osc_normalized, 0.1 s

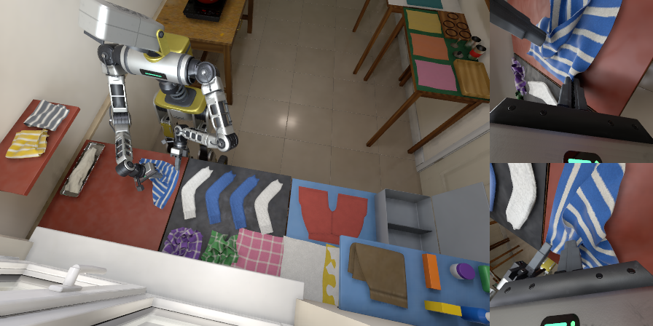R 415 29 828, -30 37 -88, 54 -69 -47, 0. L 337 90 802, 72 -1 -69, -69 2 -72, 3. Base. Camera 776 557 1980, -43 -9 -90, -25 97 2

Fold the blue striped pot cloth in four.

[-0.002, -0.003, 0.002, -0.051, -0.038, 0.000, 1.00, 0.000, 0.000, 0.000, 0.000, 0.000, 0.000, 1.00, 0.000, 0.000, 0.000]
